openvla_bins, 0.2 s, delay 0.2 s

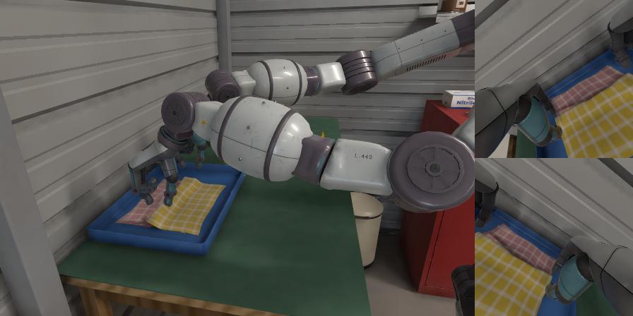R -145 14 985, 7 92 38, -97 -3 24, 16, tips 21 33 153, 23 83 155, 9 54 93. L -195 99 784, 6 93 36, 97 3 -24, 16, tips 21 -33 153, 23 -83 155, 9 -55 92. Base. Camera 1290, -3 -92 -38

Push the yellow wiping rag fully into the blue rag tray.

146 129 123 132 123 141 33 128 128 128 128 128 128 128 128 128 146 128 123 132 122 142 33 128 128 128 128 128 128 128 128 128 128 128 128
